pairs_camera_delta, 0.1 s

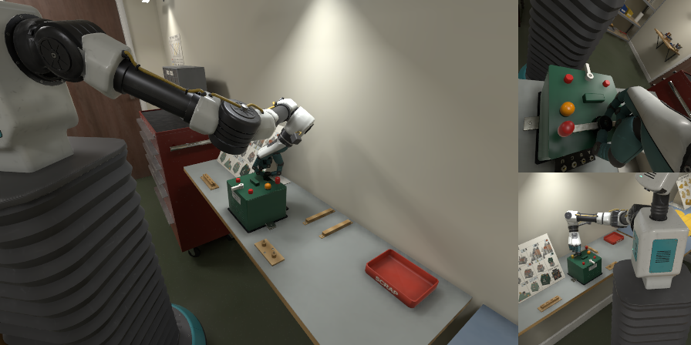R 30 14 860, -1 91 43, -100 -5 8, 11, tips 18 29 106, 18 64 108, 6 45 62, -10 43 56, -22 42 51. Base. Camera 1333, -3 -90 -44

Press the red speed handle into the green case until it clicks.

position x=-1 y=+9 z=+3 rotation rx=-0.1 ry=+0.0 rz=+0.2 grip=-11 thumb thumb_x=+0 thumb_y=+20 thumb_z=-11 index index_x=+5 index_y=-22 index_z=-15 middle middle_x=+0 middle_y=+0 middle_z=+0 ring ring_x=+0 ring_y=-1 ring_z=+0 little little_x=+0 little_y=+0 little_z=+0 | base forward=+0 left=+0 turn_left=+0.0
